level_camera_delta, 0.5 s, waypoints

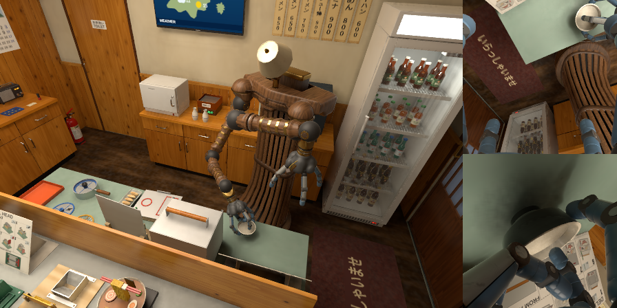R 128 1259 946, 46 74 -49, 49 -67 -55, 0, tips 0 34 122, 59 -1 181, 0 33 179, -59 -1 181. L 319 777 825, 0 100 1, -100 0 -5, 195, tips 0 110 179, 110 0 179, 0 -110 179, -110 0 179. Base. Camera 1319, 2 60 80, 100 -3 0

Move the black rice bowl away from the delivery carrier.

R500512500500500500500t500500500i488501498m500500500r512501498 L500500500 B500500500
